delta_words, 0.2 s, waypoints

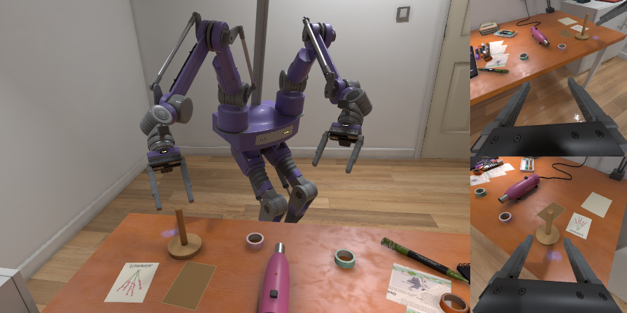R -172 375 611, 26 63 -74, -94 0 -33, 65. L 237 367 734, -50 50 -70, -81 0 58, 80. Camera 464, -3 40 91, 100 7 0

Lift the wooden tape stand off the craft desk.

R right 0 tipaway 0 close 3 L right 0
